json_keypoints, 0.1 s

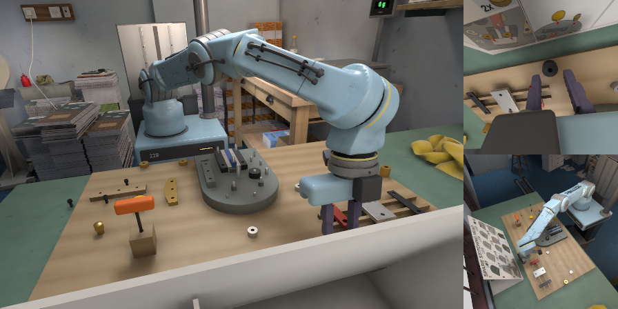R 748 291 59, 18 0 -98, 0 -100 0, 33. Camera 1021 46 349, -88 19 -44, 23 97 -4
{"arm": {"points": [726.5, 291.0, 176.9, 748.2, 317.7, 58.9, 747.9, 264.4, 58.8]}}

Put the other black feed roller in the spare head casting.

{"arm": {"points": [726.8, 291.7, 167.5, 748.1, 317.5, 49.3, 747.9, 264.8, 49.5]}}
